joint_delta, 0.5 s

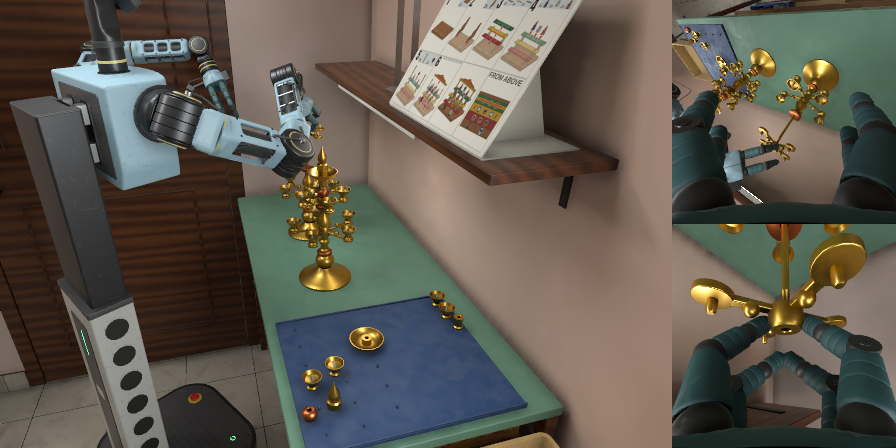R joints 60 14 -50 90 36 -82 -61, 622 -4 384, 60 27 -75, -41 91 0, 23, tips 19 -18 131, 19 22 131, -19 5 127, -19 -5 127. L joints 116 67 -111 103 132 -72 -95, 461 201 420, -2 -59 -81, 56 66 -50, 112, tips 19 66 131, 19 -66 131, -19 -66 131, -19 66 131. Torso joints 850. Base. Camera -369 -1130 782, 63 63 -45, 71 -71 -1

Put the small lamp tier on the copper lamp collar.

R486504494501492514501485t500520491i500468486m500485492r500515491 L500501500501500500500500 B500500500
